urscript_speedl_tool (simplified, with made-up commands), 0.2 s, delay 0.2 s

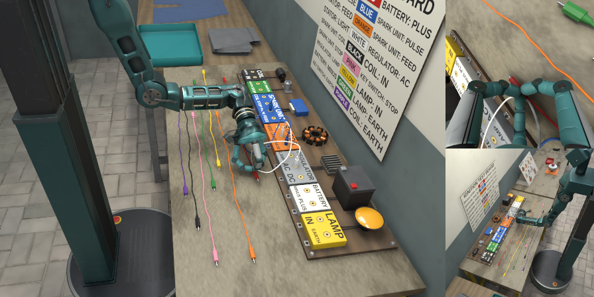R 115 734 761, 17 83 -53, -25 56 79, 3, tips 0 -8 133, 10 6 136, -9 5 136. Base. Camera 755, 2 65 76, 100 -3 0

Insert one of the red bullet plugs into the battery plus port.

speedl(in_tool([0.001, -0.008, -0.009, 0.00, 0.00, 0.00]), a=5)
rq_move(255)
set_thumb([0.000, 0.007, -0.006])
set_index([-0.007, -0.004, -0.006])
set_middle([0.008, -0.003, -0.010])
set_base([0.000, 0.000, 0.00])
